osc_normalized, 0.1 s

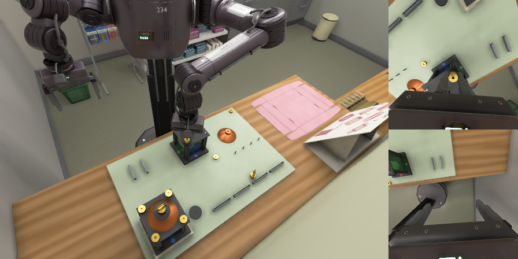R 403 -250 342, 0 0 -100, 41 -91 0, 110. L 463 104 176, 0 0 -100, -21 -98 0, 22. Base. Camera 923 44 818, -61 11 -78, 11 99 6

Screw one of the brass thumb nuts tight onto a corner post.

[0.000, 0.000, 0.000, 0.000, 0.000, 0.000, -1.00, 0.004, -0.002, -0.012, 0.000, 0.000, 0.000, 0.69, 0.000, 0.000, 0.000]
